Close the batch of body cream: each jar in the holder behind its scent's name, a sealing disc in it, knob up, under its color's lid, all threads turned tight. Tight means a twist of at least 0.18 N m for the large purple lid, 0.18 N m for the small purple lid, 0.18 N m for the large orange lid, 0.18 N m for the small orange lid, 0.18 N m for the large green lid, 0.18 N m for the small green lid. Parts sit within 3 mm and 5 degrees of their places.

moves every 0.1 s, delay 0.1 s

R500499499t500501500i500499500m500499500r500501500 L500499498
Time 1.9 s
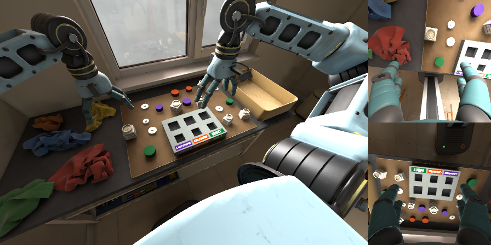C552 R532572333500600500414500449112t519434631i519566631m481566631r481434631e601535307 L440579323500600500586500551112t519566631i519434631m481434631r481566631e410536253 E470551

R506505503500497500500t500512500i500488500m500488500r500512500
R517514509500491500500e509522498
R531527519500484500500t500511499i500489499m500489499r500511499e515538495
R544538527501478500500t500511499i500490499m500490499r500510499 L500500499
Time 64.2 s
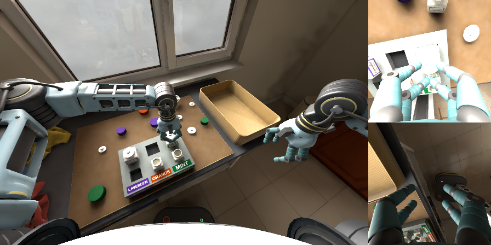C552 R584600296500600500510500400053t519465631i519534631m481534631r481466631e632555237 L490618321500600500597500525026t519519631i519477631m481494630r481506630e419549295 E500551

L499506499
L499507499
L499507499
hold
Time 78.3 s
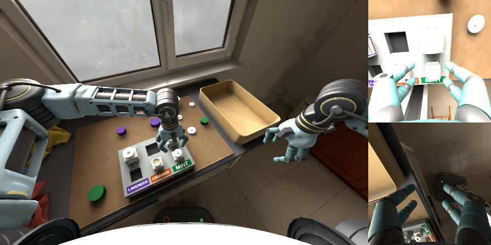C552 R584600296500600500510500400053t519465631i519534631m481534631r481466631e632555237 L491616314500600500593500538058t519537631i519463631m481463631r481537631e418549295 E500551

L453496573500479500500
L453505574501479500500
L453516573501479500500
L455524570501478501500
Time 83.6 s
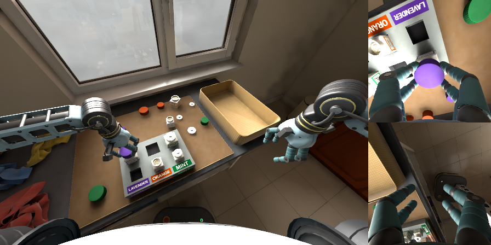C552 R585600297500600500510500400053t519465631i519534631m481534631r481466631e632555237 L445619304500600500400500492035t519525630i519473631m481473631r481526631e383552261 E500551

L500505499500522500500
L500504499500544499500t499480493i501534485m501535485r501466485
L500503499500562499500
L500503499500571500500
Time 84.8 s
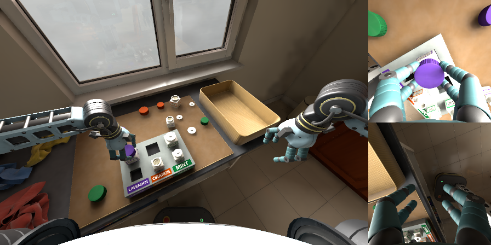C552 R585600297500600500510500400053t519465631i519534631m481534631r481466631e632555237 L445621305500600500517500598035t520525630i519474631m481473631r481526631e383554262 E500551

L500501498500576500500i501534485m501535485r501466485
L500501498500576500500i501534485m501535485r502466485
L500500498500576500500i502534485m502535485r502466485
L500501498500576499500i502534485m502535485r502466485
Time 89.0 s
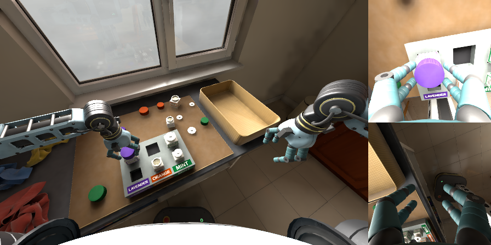C552 R585600297500600500510500400053t519465631i519534631m481534631r481466631e632555237 L445622304500600500593500536050t519533631i519467631m481466631r481534631e383558261 E500551

L500499499500424500500
L500499499500424500500
L500499499500428500500
L499500499500447500500
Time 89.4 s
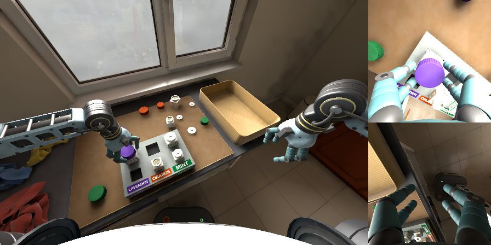C552 R585600297500600500510500400053t519465631i519534631m481534631r481466631e632555237 L445621304500600500539500592050t519533631i519467631m481466631r481534631e383558261 E500551

L500500499500468500500
hold
hold
hold
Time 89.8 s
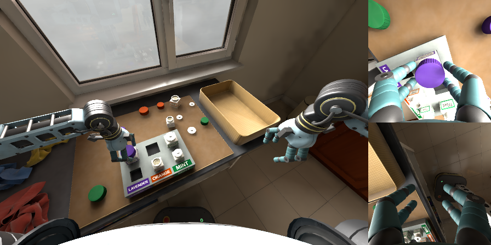C552 R585600297500600500510500400053t519465631i519534631m481534631r481466631e632555237 L445621304500600500494500600050t519533631i519467631m481466631r481534631e383558261 E500551

hold
L499500500500501500500t500495500i500505500m500505500r500495500
L499500500500503500500
L499499499500505500500t500495500i500505500m500505500r500495500
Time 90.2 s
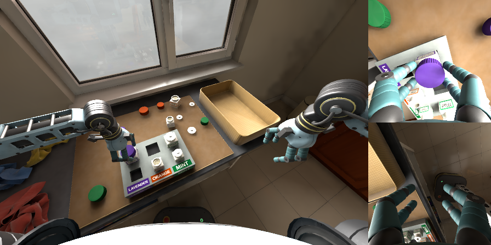C552 R585600297500600500510500400053t519465631i519534631m481534631r481466631e632555237 L445621304500600500493500600046t519531631i519469631m481468631r481532631e383559261 E500551

L500499499500509500500t500495500i500505500m500505500r500495500
L500500499500516500500t500499500i500501500m500501500r500499500
L500500499500531500500t500491498i500513497m500513497r500486497
L500501499500547500500t499482494i500526491m500527491r500473491
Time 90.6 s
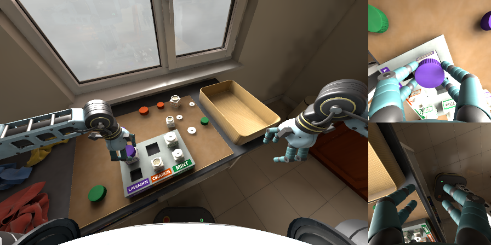C552 R585600297500600500510500400053t519465631i519534631m481534631r481466631e632555237 L445621304500600499504501600041t519528632i519471631m481471631r481530631e383559261 E500551

L500502499500559500500t499476491i500535485m500535485r500464485
L500502499501565500500
L500502499501568500500r500467486
L500502499501568499500
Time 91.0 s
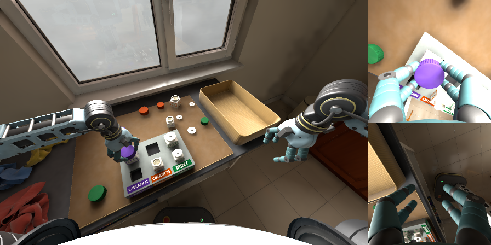C552 R585600297500600500510500400053t519465631i519534631m481534631r481466631e632555237 L445622305500600500559500581036t519526630i519474630m481473630r481526630e383559261 E500551

L500501499500568500500i500533486
L500501499500568500500
L500501499500569500500
L500501499500569499500
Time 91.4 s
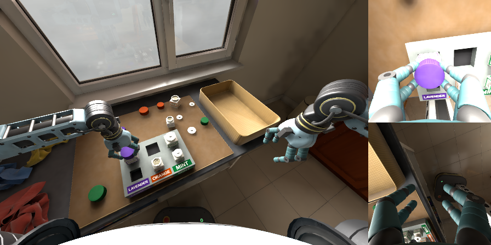C552 R585600297500600500510500400053t519465631i519534631m481534631r481466631e632555237 L445622305500600500598500521036t519526630i519474630m481473630r481526630e383559261 E500551

L500501499500569499500
L500501499500568499500
L500501499500568499500
L500501499500567499500
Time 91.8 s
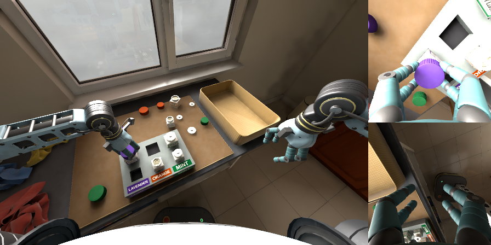C552 R585600297500600500510500400053t519465631i519534631m481534631r481466631e632555237 L445622305500600500591500459036t519526630i519474630m481473630r481526631e383560261 E500551

L500501499500561499500
L500501499500553500500
L500501499500547500500
L500501498500544500500
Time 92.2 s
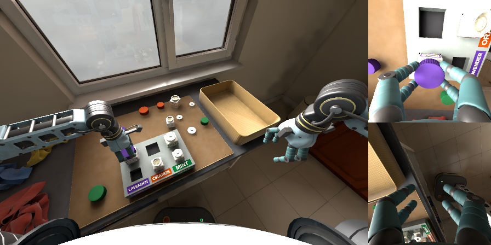C552 R585600297500600500510500400053t519465631i519534631m481534631r481466631e632555237 L445622305500600500541500409036t520525630i519474630m481473630r481526630e383560261 E500551

L500500499500496500500
hold
L498499499t498482494r500466485
hold
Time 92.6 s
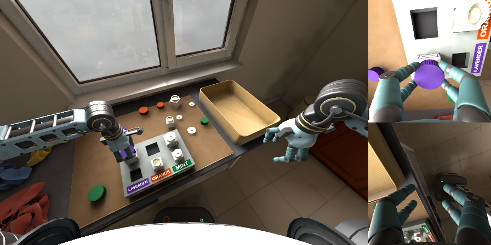C552 R585600296500600500510500400053t519465631i519534631m481534631r481466631e632555237 L445622305499600500536500407032t520523630i519475630m481472630r481527631e383560261 E500551

hold
Lt499485495i500525490m500528490r500472490
Lt499494498i500510497m500511497r500489497
Lt500501500i500499500m500499500r500501500
Lt500503500i500497500m500497500r500503500
Lt500504500i500495500m500496500r500505500
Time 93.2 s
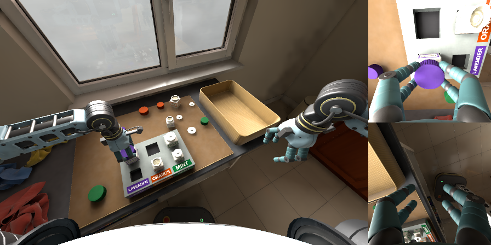C552 R585600296500600500510500400053t519465631i519534631m481534631r481466631e632555237 L445622305500600500538500407035t520525630i519474630m481471630r481528631e383560261 E500551

Lt499507500i500494500m500495500r500506500
Lt499508501i500493501r500506501
Lt498506501i500495501m500499500r500502500
L500500499t499502501i500498501m500500501
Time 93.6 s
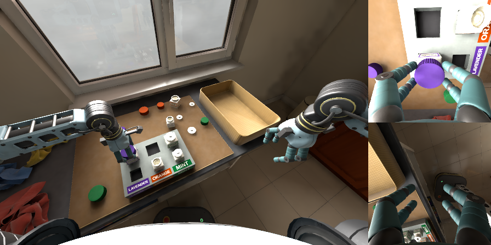C552 R585600297500600500510500400053t519465631i519534631m481534631r481466631e632555237 L445622305500600500539500408048t520532630i519468630m481466630r481534631e383560261 E500551

Lt500499500r500499500
hold
Lt500499500
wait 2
R492503509500487500500t500502500i500497500m500497500r500503500 L500493499500488500500
R484507520500473500500t500507499i500490499m500490499r500510499 L499485499501474499500
R473511535500454500500t500503500i500496500m500496500r500504500 L497476499501456499500
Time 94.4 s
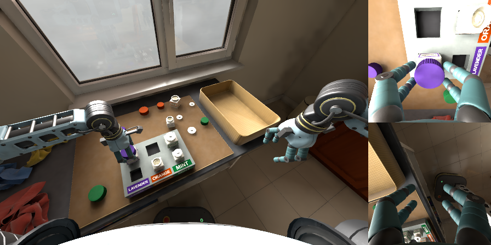C552 R584600297500600500512500401052t519466631i519534631m481534631r481466631e632555238 L445622305500600500541500409051t519534631i519466631m481466631r481534631e383560261 E500551

R465513546500441500500t500499500i500501500m500501500r500499500 L493470500501443499500
R459513553501433500500t500498501 L486469500500435500500
R456512556501429500500t500499500e470478570 L480470501499431500500
R454511557501427501500e464481567 L474473501499430500500
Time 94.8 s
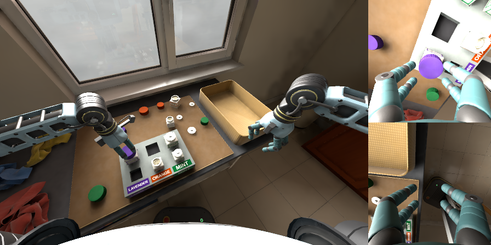C552 R575604309500600499561499420047t519468631i519531631m481531631r481469631e628548255 L444614305500600501581500441051t519534631i519466631m481466631r481534631e382558259 E500551

R454510557501426501500 L471475501500429500500
R455509557501426501500 L471478500500429500500
R455509557501426501500 L474479501500431500500e494492483
R455509558502427501500 L480481500500440500500
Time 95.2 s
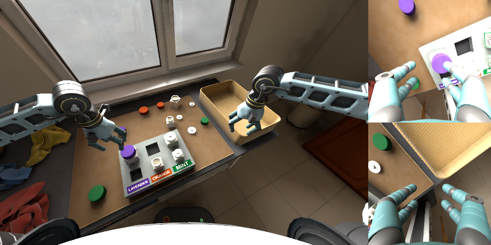C552 R564607324501600498597499476048t519468631i519532631m481532631r481468631e617543275 L437607305500600500600500503051t519534631i519466631m481466631r481534631e380556253 E500551

R455511558502427501500 L486483500500452500500
R455513557501427501500 L491489499500469500500
R456515556501426501500 L496494499500483500500
R457521554501426501500
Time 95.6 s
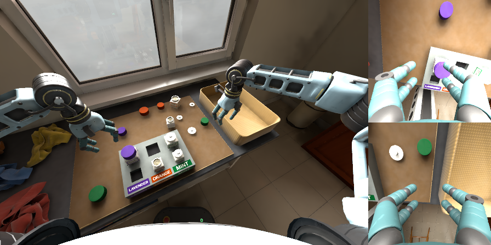C552 R549611344501600499581500558048t519468631i519532631m481532631r481468631e600545290 L430602305500600501577499564051t519534631i519466631m481466631r481534631e379555249 E500551

R461529549501428502500
R472539535501437501500
R484547520502449501500
R494547508502467501500 L501499499
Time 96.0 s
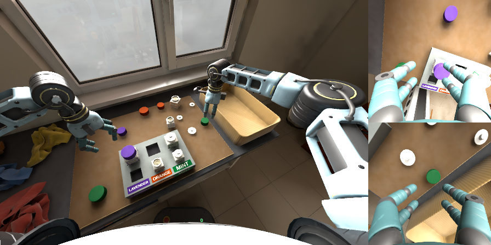C552 R538618359501600498527502596048t519468631i519532631m481532631r481468631e581553299 L430601305500600501573499568051t519534631i519466631m481466631r481534631e379554248 E500551

R499540502
R500527500
hold
R500506499501499500500
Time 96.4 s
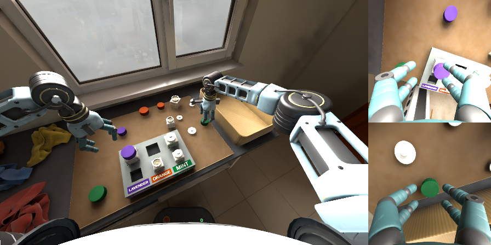C552 R535632362500600499491501600048t519468631i519532631m481532631r481468631e576560300 L430601305500600500573499568051t519534631i519466631m481466631r481534631e379554248 E500551

hold
hold
hold
R501499499
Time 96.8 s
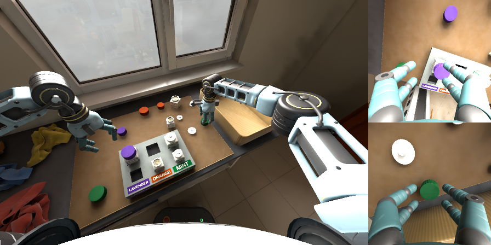C552 R535634362500600500490500600048t519468631i519532631m481532631r481468631e576561300 L430601305500600500573499568051t519534631i519466631m481466631r481534631e379554248 E500551

hold
R502499499 L501499499
R503499499 L502499499
hold
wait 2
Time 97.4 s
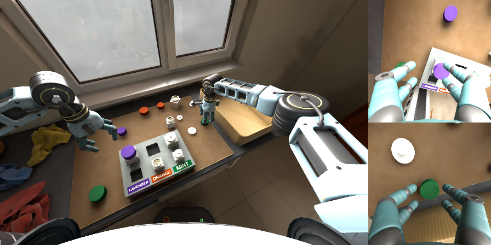C552 R535634362500600500490500600048t519468631i519532631m481532631r481468631e576561300 L430601305500600500573499568051t519534631i519466631m481466631r481534631e379554249 E500551

hold
R500505498t500505500i500495500m500495500r500505500
R500511498
R500517498t500505500
R500518499t500505500i500496500m500496500r500505500 L501499499
R500515499t500505500i500496500m500496500
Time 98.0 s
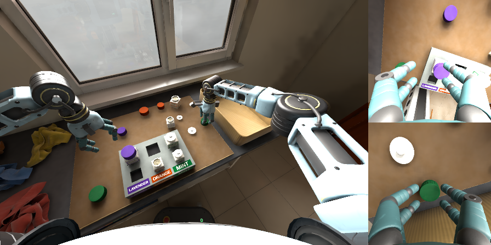C552 R535637362500600500490500600039t519473631i519528631m481528631r481472631e576562300 L430601305500600500573499568051t519534631i519466631m481466631r481534631e379554249 E500551

R501511499t500505500i500496500m500496500r500504500
Rt500505500i500496500m500496500r500504500
Rt500505500i500496500m500496500r500504500
Rt500503500i500496500m500496500r500504500
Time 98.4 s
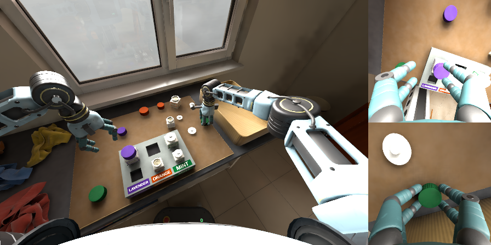C552 R535641362500600500490500600029t519479631i519524631m481524631r481476631e574564300 L430601305500600500573499568051t519534631i519466631m481466631r481534631e379554249 E500551

Rt500503499r500503499
Rt500508497i500488496m500487496r500512496
Rt500514494i500479492m500478492r500521492
Rt500515494i500477491m500476490r500523491
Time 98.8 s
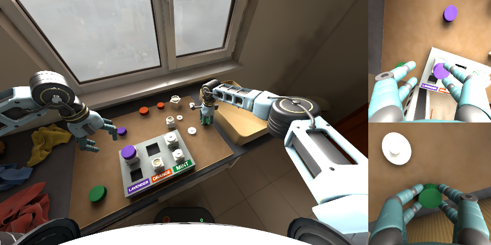C552 R535641362500600500490500600026t519481631i519522631m481523631r481478631e574564300 L430601305500600500573499568051t519534631i519466631m481466631r481534631e379555249 E500551

hold
Rr500521492
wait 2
R493493487500494500500
R485485475500488500500
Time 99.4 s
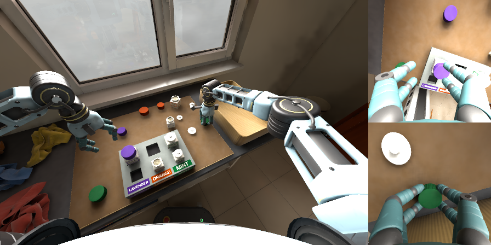C552 R535641362500600500490500600021t519483630i519520630m481521630r481481630e574564300 L430601305500600500573499568051t519534631i519466631m481466631r481534631e379554249 E500551

R475474459500480500500
R468465448500474501500e522473497
R464460440500470500500
R462459437499469500500
